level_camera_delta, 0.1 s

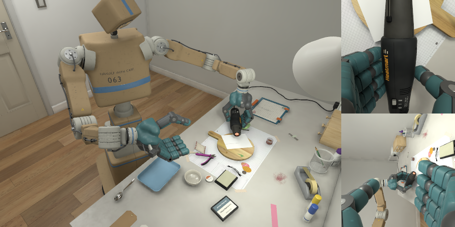R 42 564 638, 92 23 32, -18 97 -17, 75, tips 0 -52 180, 43 49 184, 14 49 184, -14 49 184, -43 49 184. L 380 787 1025, -2 100 -6, -98 -1 18, 57, tips 0 44 180, 43 -39 184, 14 -39 184, -14 -39 184, -43 -39 184. Camera 1605, 0 59 81, 100 0 0

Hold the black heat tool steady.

R500500500500500500501t500500500i500501500m500501500r500501500l500501500 L494463493499497500485t500472493i500514497m500514497r500514497l500514497
